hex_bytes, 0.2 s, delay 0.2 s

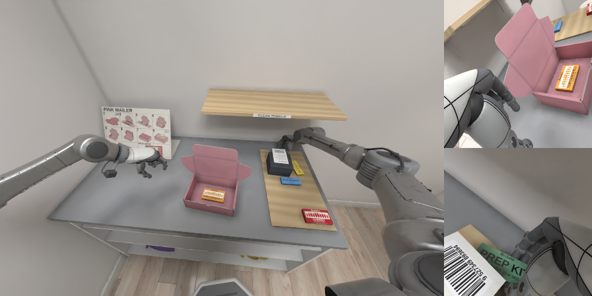R 381 647 681, -20 98 -4, -18 0 98, 35, tips 14 25 134, 25 75 136, 7 76 135, -11 76 131. L -271 490 387, 6 100 5, -77 8 -63, 30, tips 13 -19 134, 16 -83 135, 6 -47 80, -11 -43 71. Base. Head -7 42. Camera 682, 0 68 74, 100 0 0

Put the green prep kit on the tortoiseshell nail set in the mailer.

6597187778007EE7FFCD2800800800800800800800800800800800800800800800800800800B67800800800800800800800800800800800800800800800800800
